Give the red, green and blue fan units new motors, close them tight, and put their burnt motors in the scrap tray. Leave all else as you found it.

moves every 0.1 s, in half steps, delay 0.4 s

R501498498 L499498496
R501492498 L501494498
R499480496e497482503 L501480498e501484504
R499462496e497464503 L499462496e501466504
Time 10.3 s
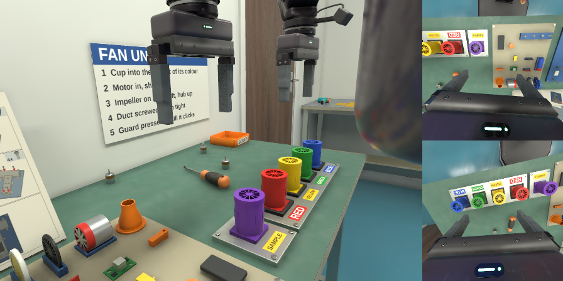C515 R548517393500600500433500426110e615425370 L495516340500600500433500426110e479403275

R501452496e498454500 L499452496e500458502
R501448496e498456499 L501450496e502458500
R501454498e496458501 L501454498e500460502
R500462498e497460503 L500462498e499464506
R500472498e496464507 L500474498e498468511
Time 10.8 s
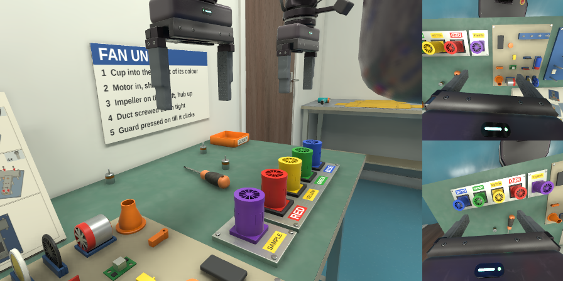C515 R548511393500600500433500426110e615421370 L495510340500600500433500426110e479398274

hold
hold
hold
R501496496
L501496496
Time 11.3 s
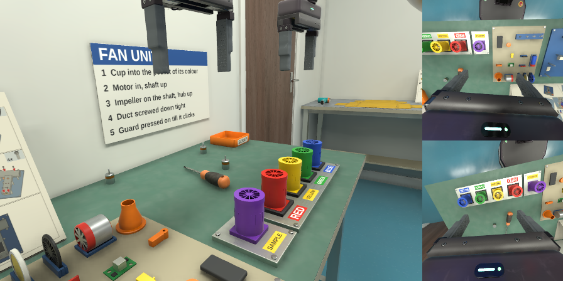C515 R548500393500600500433500426110e615409370 L495500340500600500433500426110e479387274

hold
B501495501
B502487503
B502478505
B503470506
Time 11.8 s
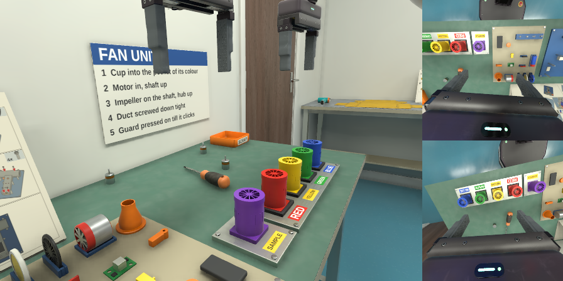C515 R548501392500600500433500426110e615409370 L495500340500600500433500426110e479387275

B505463508
B506458509
B506454510
B506450511
B507448512
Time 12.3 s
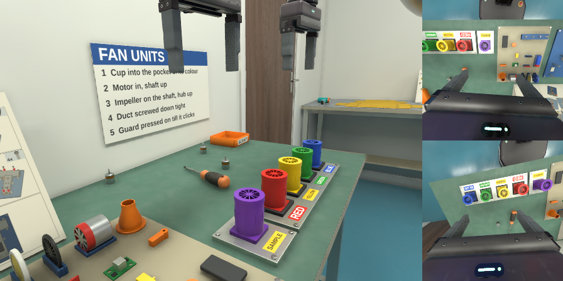C515 R552501401500600500434500425110e619409378 L500500348500600500434500425110e485387281

B507447512
B506449511
B506451511
B506454510
B505459509
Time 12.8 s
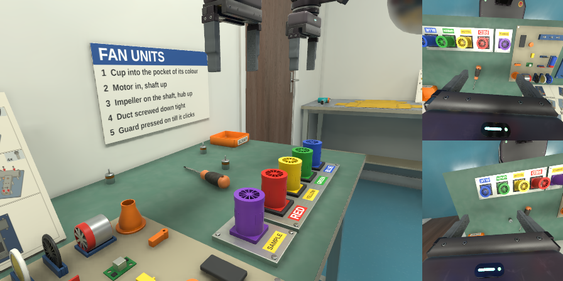C515 R561501424500600500437500422110e629409402 L512500369500600500438500422110e499387300

B504466508
B503472506
B503480505
B502488503
hold
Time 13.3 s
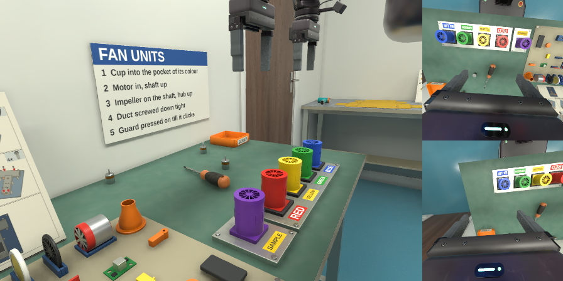C515 R570501446500600499440500420110e638409427 L523500389500600499441500420110e512387320

hold
hold
hold
hold
hold
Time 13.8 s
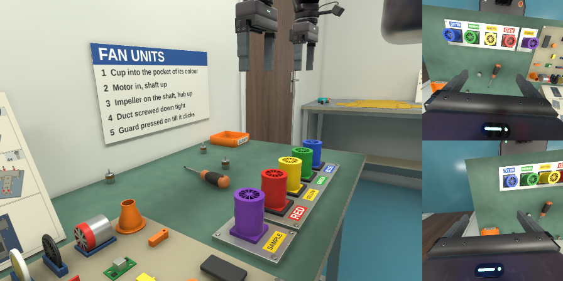C515 R572501452500600500441500419110e641409437 L526500394500600500442500419110e517387327

hold
hold
hold
L495502489500488500500
L490508482500472500500
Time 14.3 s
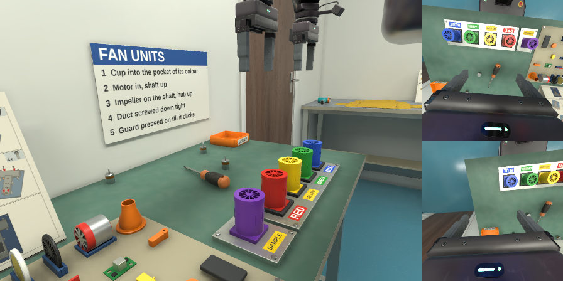C515 R572501452500600500441500419110e641409437 L526500394500600500442500419110e517387327

L481514472500450500500
L472520459500430500500
L468522454500420500500
L468524452500416500500
L467524450500414500500
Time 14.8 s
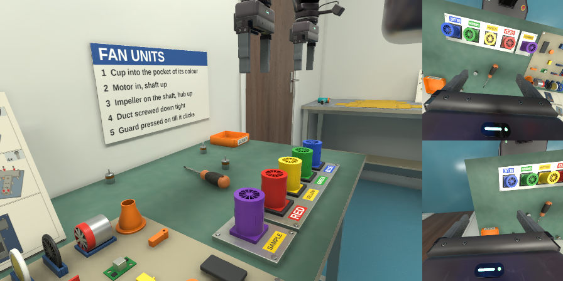C515 R572501452500600500441500419110e641409437 L524502392500600500455500411110e515387327

L468524452500414502500e457518475
L468524452500414502500e461518474
L470524452500416500500e459522473
L468524452500416500500e458524469
L466524453500414500500e460526469
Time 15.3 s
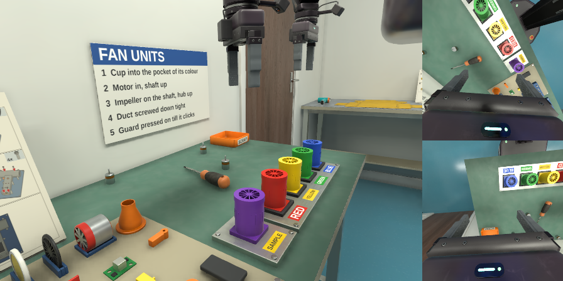C515 R572501452500600500441500419110e642409437 L515508380501600500531500405110e501392320

L466524453500414500500
L468524452500416500500e449542459
L470524452500416500500e444556454
L468524452500414500500e451558450
L466524453498414500500e459556448
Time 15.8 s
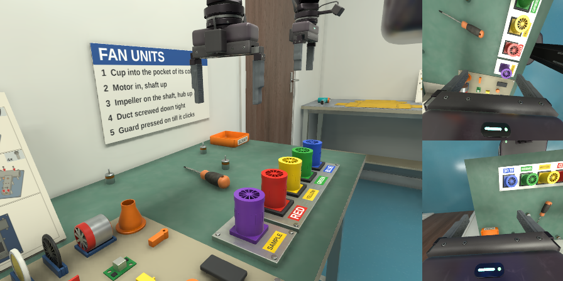C515 R572501452500600500441500419110e642409437 L506515367500600500591500458110e490397311

R501498498 L468524452498416500500e462558443
L468524454500416502500
L468524452500416502500
L468524452500416500500e484550442
L468524452500416500500
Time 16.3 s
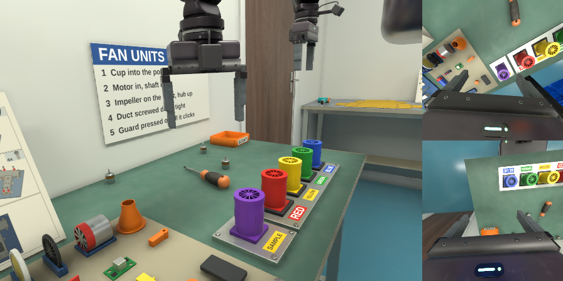C515 R572501452500600500441500419110e642409437 L497522355501600500592499539110e476411296

L466524453500414500500
L466524455500414500500
L468524454500416500500e502544448
L468524452498416500500e504544448
L468524452500416500500e510532448
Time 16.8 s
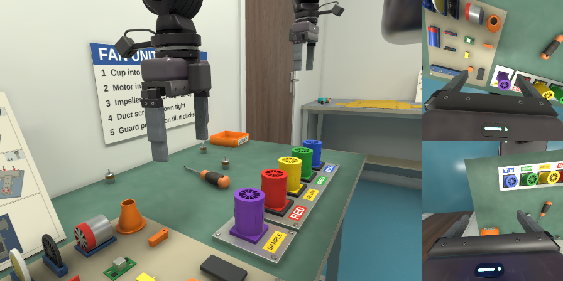C515 R572501452500600500441500419110e642409437 L488529342500600500535500594110e471425280

L468524454500416502500
L471522458500424500500
L475518463500434500500
L483512473500452500500
L490506486498470500500
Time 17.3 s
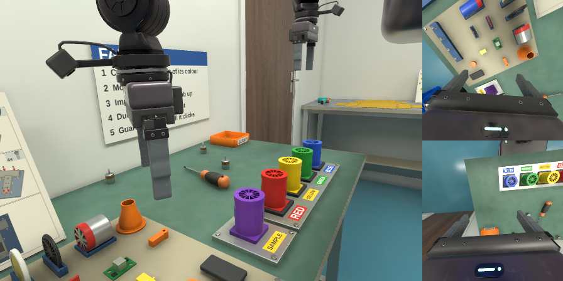C515 R572501452500600500441500419110e642409437 L478536329500600500455500589110e473435264

L497502495
L500500498500498500500
hold
hold
hold
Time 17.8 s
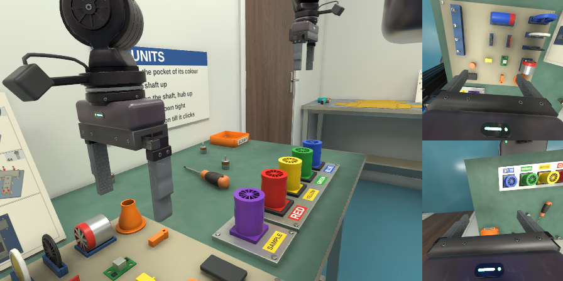C515 R572501452500600500441500419110e641409437 L473540322500600500419500559110e476440255

hold
L503498497
hold
hold
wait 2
R502502500500500502500
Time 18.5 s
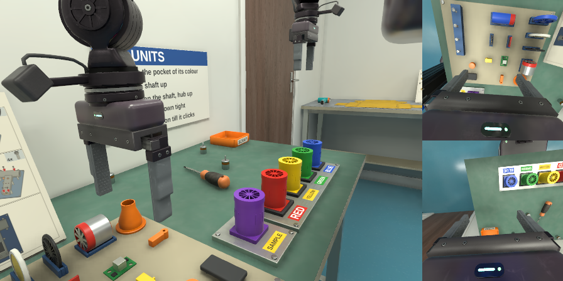C515 R572501452500600500441500419110e642409437 L473540322500600500419500559110e476440255

R504506499499500504500
R503512497495502505500
R503518495494502508500
R499524494495500512500
R495530489493500514500e523546509
R490534484491498514500e521554511
R482540478491496514500e516560515
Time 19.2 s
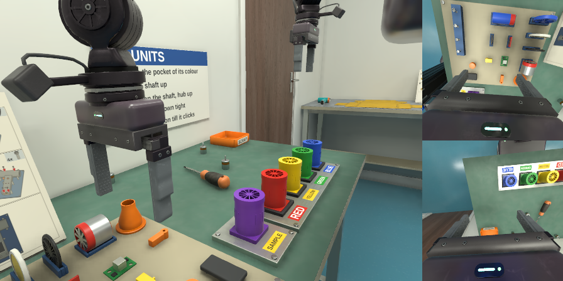C515 R572502452498600498441497419110e643412437 L473540322500600500419500559110e476440255

R474546469490494517500e514574517
R463548457488492519500e512580518
R452548448489488521500e498584517
R441546436489484521500e489588521
R432542422489480521500
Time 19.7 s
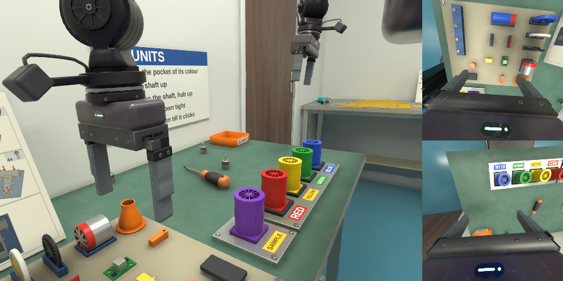C515 R569512449485598490443484419110e650424439 L473540322500600500419500559110e476440255

R423536411491474521500e457588527
R420530400493470520500e444584526
R421520393496466519500e432574525
R427516386498464519500e421560523
R433512382502462518500e411546521
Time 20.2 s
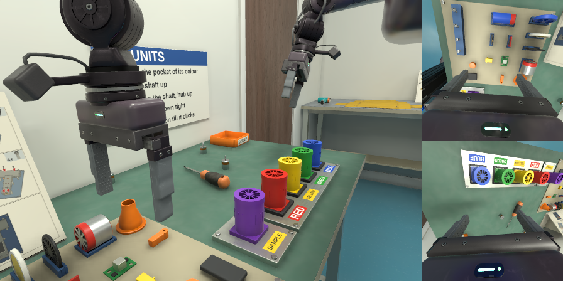C515 R554525433469592476459464416110e648447444 L473540322500600500419500559110e476440255

R445508384506458517500e404534519
R459506389510456514500e399520516
R471508396512458514500e400506512
R482510408515458513500e403496507
R493512421519458512500e406488502
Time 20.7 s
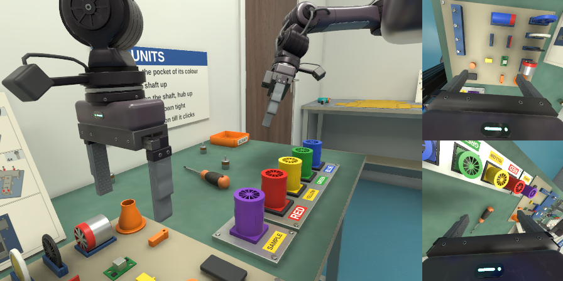C515 R533531403464585461496457410110e629465451 L473540322500600500419500559110e476440255

R501514436521460509500e409480497
R509518451520464507500e420476494
R512520464520468507500e430470492
R515520476520472507500e438466490
R513518487520474506500e444466489
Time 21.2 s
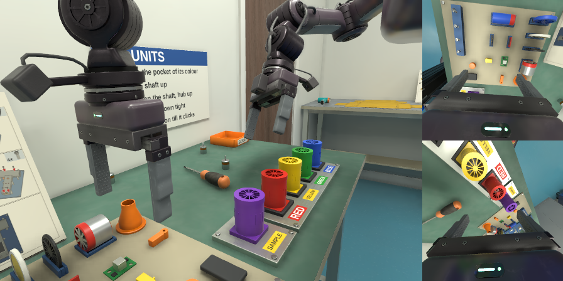C515 R525534376470586459539472412110e601467453 L473540322500600500419500559110e476440255

R513516495517478504500e454470486
R510514500515484503500e465478490
R509510502511488502500e475484492
R509506502509492502500e483486496
R507502502504496501500
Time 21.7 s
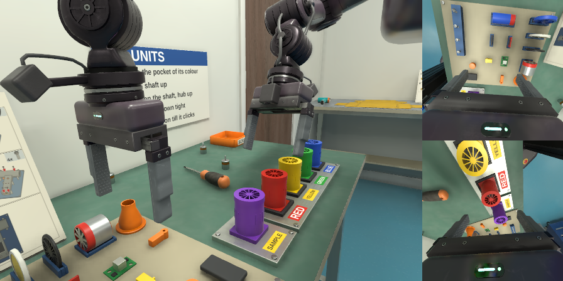C515 R528540367476592469565492425110e582458451 L473540322500600500419500559110e476440255

hold
hold
hold
hold
hold
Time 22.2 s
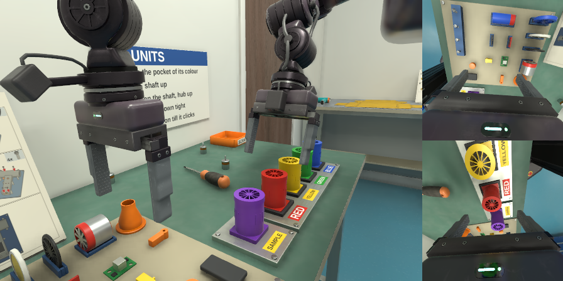C515 R529542367477594475573500432110e576454448 L473540322500600500419500559110e476440255

R504498499
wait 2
R507512504500492502460
R510528506500488502460
R507548504500492500460
R505564503
R502570500
